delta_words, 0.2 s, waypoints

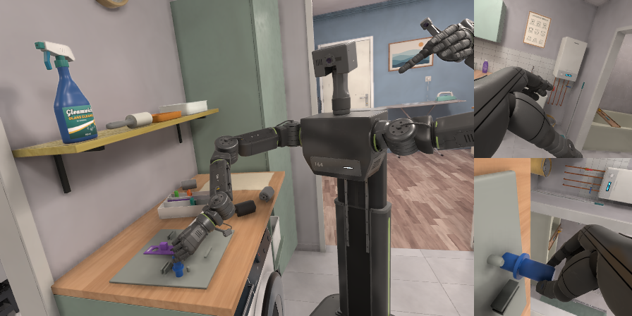R -238 449 719, -80 59 13, -15 0 -99, 10, tips 13 21 105, 13 52 106, 6 37 57, -8 35 51, -18 34 46. L 347 -22 544, -91 40 -12, 2 34 94, 81, tips 13 10 103, 18 -89 104, 3 -89 105, -11 -90 102, -24 -88 86. Base. Camera 521, -3 23 97, 99 12 0

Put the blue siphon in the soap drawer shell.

R up 53 away 1 tipaway 0 close 10t501507498i501494498m500500500r500499500l500500500 L right 0 tipaway 0 B500500500
